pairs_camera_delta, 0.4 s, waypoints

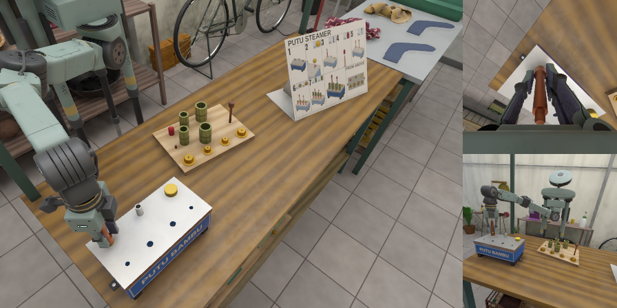R -280 180 655, -7 66 74, -3 -75 66, 22. Base. Camera 781, 7 -66 -75

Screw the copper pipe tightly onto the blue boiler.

rotation rx=-1.8 ry=+18.9 rz=+21.3 grip=-10 | base forward=+1 left=-1 turn_left=+0.0
